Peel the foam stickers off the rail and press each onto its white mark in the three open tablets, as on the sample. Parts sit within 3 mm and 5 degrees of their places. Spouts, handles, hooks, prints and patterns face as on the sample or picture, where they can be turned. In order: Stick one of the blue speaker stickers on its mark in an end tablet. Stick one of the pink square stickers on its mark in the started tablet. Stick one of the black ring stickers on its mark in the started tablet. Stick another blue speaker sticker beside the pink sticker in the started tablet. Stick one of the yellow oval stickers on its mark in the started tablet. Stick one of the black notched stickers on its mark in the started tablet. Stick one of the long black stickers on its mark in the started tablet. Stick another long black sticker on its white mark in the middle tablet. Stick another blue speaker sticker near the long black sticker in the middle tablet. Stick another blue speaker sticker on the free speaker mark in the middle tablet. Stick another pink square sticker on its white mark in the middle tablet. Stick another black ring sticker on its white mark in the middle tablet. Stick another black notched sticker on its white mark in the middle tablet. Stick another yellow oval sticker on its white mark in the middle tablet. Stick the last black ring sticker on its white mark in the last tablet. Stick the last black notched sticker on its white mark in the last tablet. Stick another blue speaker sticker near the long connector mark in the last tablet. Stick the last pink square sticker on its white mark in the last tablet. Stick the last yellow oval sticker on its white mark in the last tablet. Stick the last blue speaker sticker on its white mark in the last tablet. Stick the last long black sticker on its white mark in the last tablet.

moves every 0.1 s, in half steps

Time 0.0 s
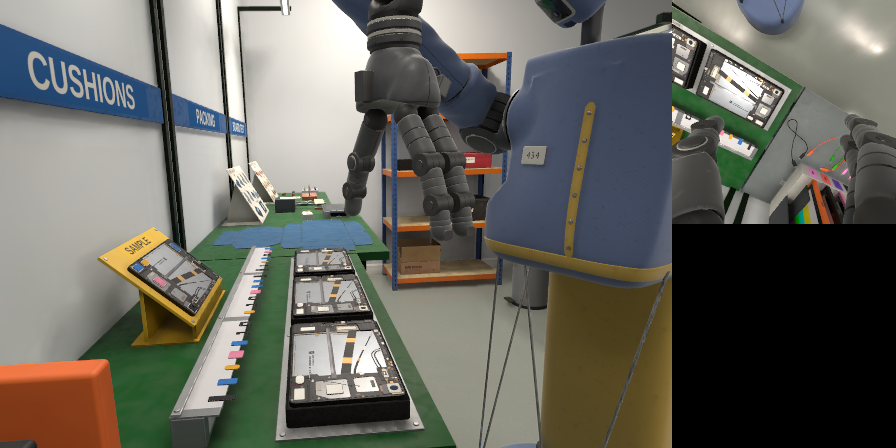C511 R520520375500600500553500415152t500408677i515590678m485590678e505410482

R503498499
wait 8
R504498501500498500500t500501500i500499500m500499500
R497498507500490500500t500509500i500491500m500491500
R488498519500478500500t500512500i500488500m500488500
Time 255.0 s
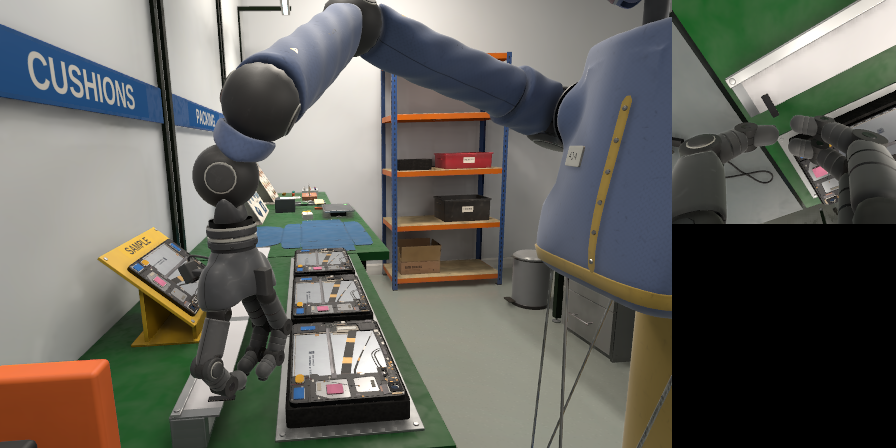C511 R472575376503600499536499593012t500482659i515516660m485516660e513443470

R459496490497418501500
R466498493500434500500
R478500496500456500500e505512476
R491500496499476502500e494520493
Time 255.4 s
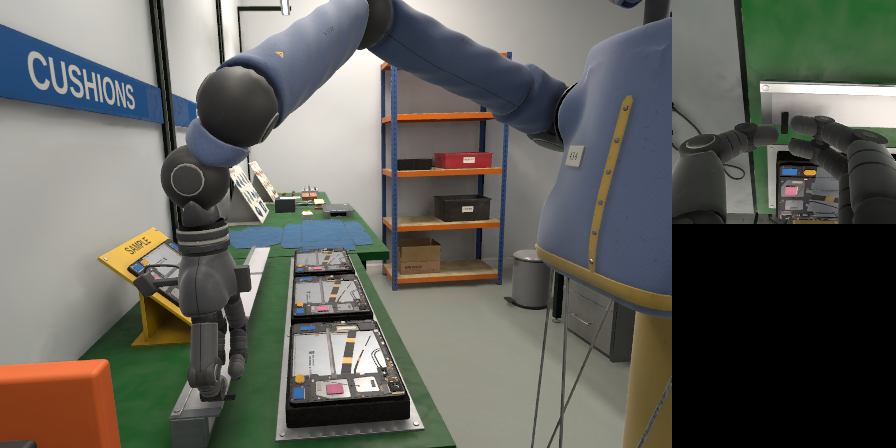C511 R465575375504600500493500600012t500482659i515516660m485516660e517441462

hold
hold
hold
hold
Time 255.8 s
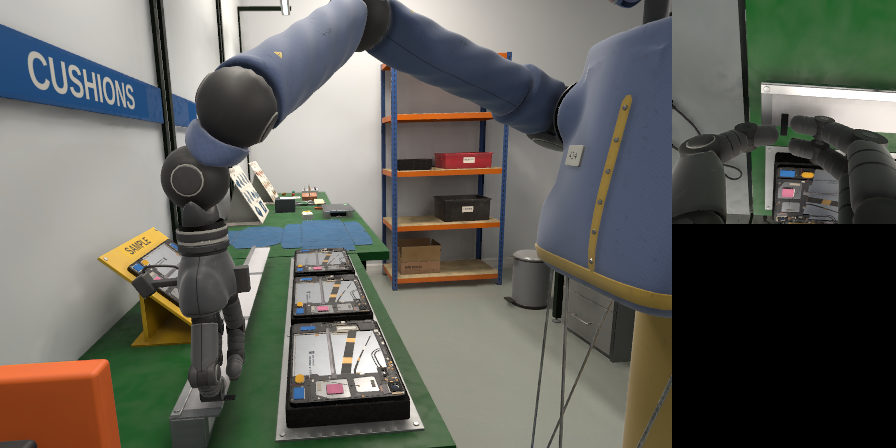C511 R465575375503600500491500600012t500482659i515516660m485516660e516442462

R503506499
R503516499e489530500
R501518498e486538503
R500516500e488534502
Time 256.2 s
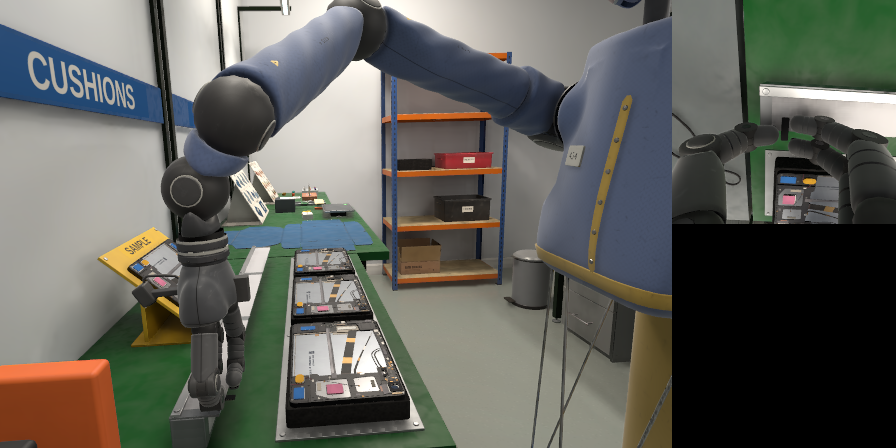C511 R464578374503600500491500600012t500482659i515516660m485516660e514446463

R504510501e491526501
R504506500e491524501
Re494518498
hold
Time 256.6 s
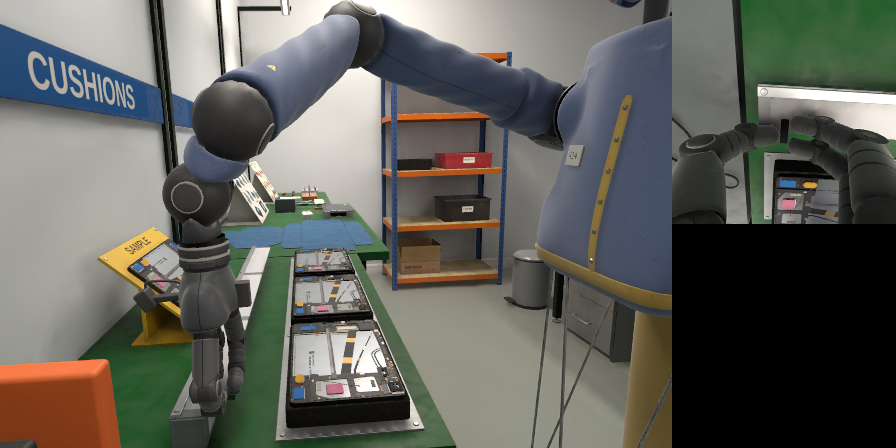C511 R465579375503600500491500600012t500482659i515516660m485516660e513449464

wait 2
Rt500506500i500495500m500495500
hold
Rm500495500
Rt500504500i500501501m500495500
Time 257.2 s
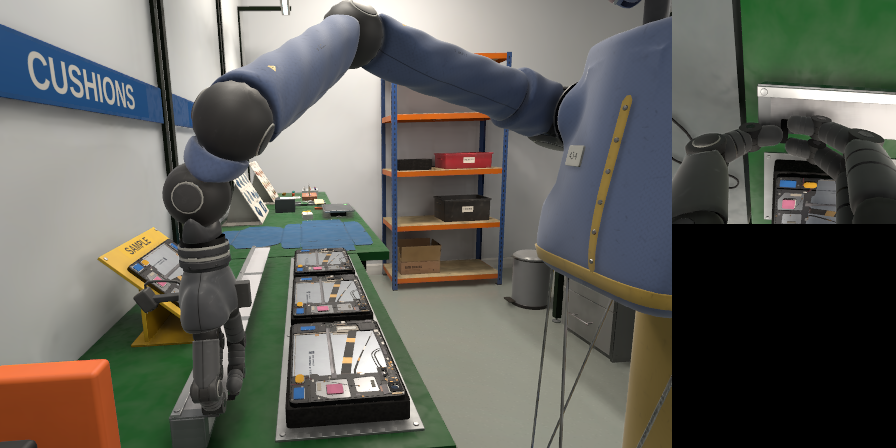C511 R465579375503600500491500600003t500487659i515513660m485513660e513449464

Rt500500499i500499500m500499499
Rm500498498
R503496499
R503488499t500501499
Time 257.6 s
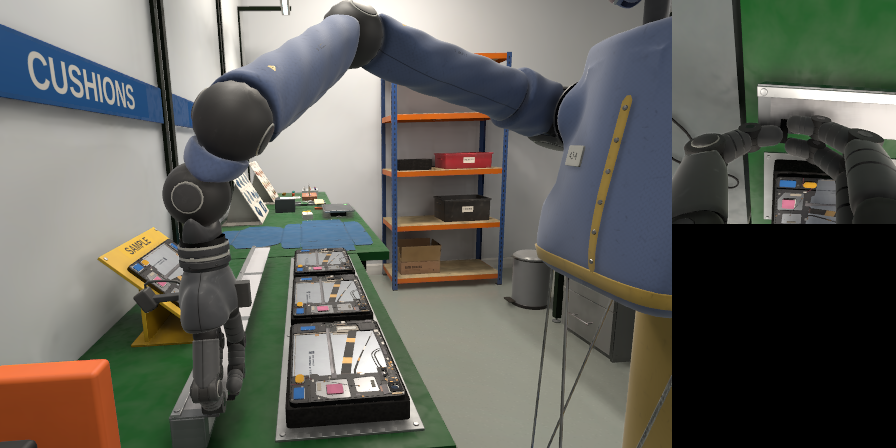C511 R465579375503600500491500600003t500486658i515512660m485512660e513449464

R507480505
R515478517
R529480535
R544482558
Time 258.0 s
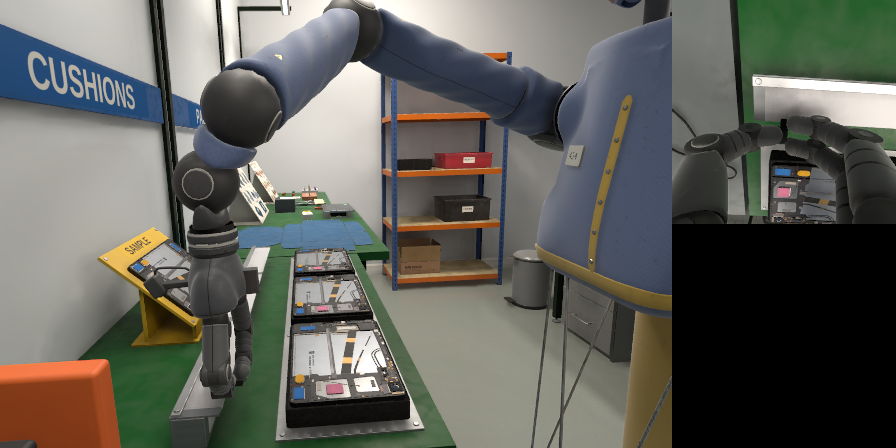C511 R468576378503600500491500600003t500486658i515512660m485512660e512445470

R559484579499500502500
R571488593
R577488599
R579490600502500501500
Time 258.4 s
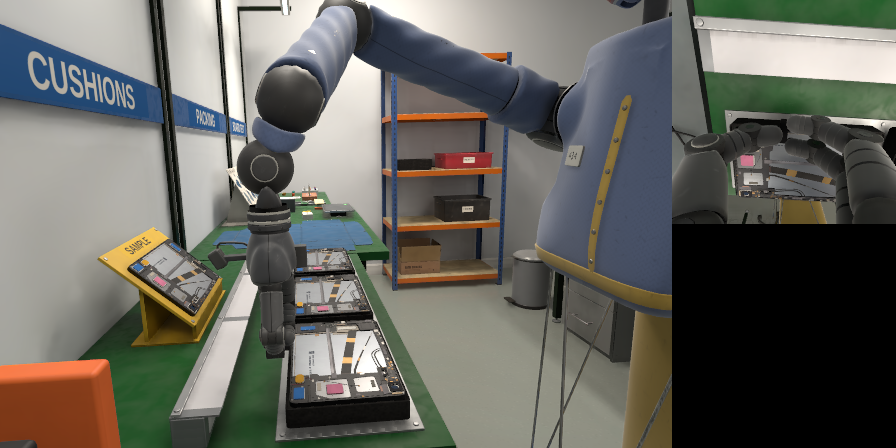C511 R482573398501600499491501600003t500486658i515512660m485512660e510437493

R579494600
R577496599e504480594
R573498593501500498500e507482587
R566498582
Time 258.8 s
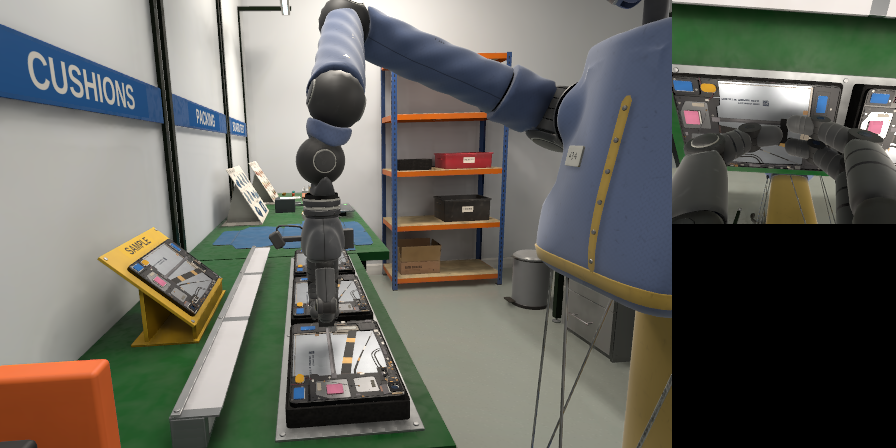C511 R499572420499600499491501600003t500486658i515512660m485512660e511431515

R552496564
R533498541
R518500520503500499500
R509500506
